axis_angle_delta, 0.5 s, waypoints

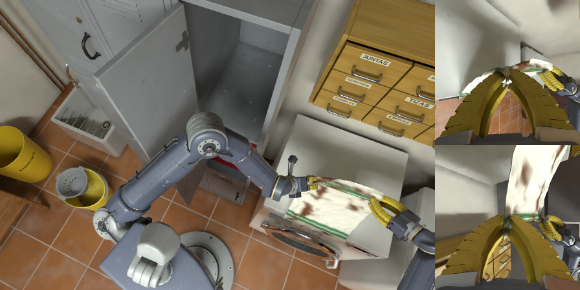R 679 -454 1129, 32 85 -42, -91 40 12, 0. L 594 -233 1139, 64 -47 -61, 25 -62 74, 0. Camera 132 -128 2229, 31 25 -92, 60 -80 -1

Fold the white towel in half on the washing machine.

right position: 5.9 2.5 -0.7; rotation: -0.43 -0.17 -0.89 4.9; gripper: 0.0
left position: 5.5 2.4 -0.8; rotation: 0.65 -0.43 0.63 8.1; gripper: 0.0
